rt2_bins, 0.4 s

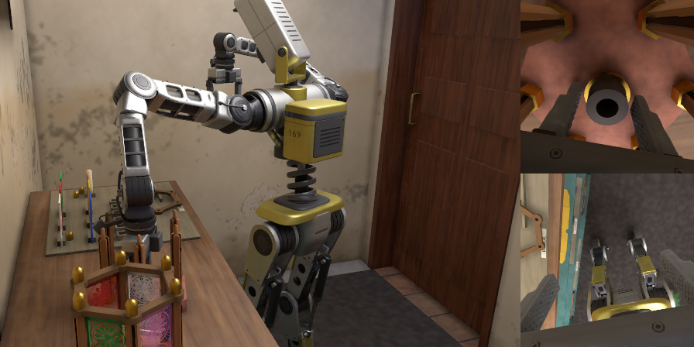R 341 9 331, 0 0 -100, 0 -100 0, 110. L -115 624 59, 0 -1 -100, 67 -74 1, 54. Base. Camera -1016 1147 633, 68 -67 -30, -69 -72 3

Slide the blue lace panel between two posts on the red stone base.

0 128 128 128 128 128 128 0 131 128 175 128 128 130 130 128 128 128
